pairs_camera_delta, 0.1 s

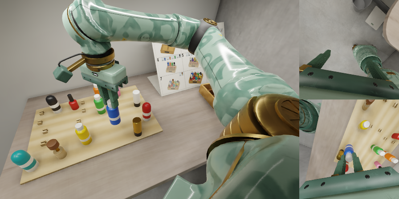R -113 7 408, 0 74 67, -87 -33 37, 21. L -398 330 64, -1 75 67, 75 -43 50, 110. Base. Head -52 42. Camera 1284, 0 -74 -67

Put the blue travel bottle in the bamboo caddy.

R: position x=+33 y=-33 z=-3 rotation rx=+0.0 ry=+0.1 rz=+0.0 grip=-10 | L: position x=+1 y=+0 z=+0 | base forward=+0 left=+0 turn_left=+0.0
